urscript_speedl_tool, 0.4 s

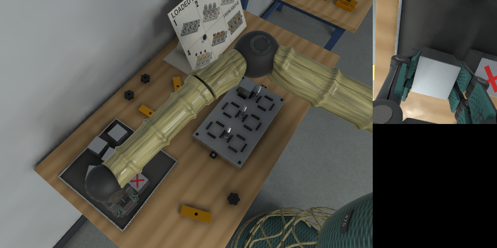R -174 824 157, 1 100 0, 64 -1 77, 50. Base. Camera 855, 2 88 47, 100 -2 0

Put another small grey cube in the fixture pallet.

speedl(in_tool([-0.016, 0.138, -0.131, 0.00, 0.01, 0.00]), a=5)
rq_move(169)
set_base([0.000, 0.000, 0.000])
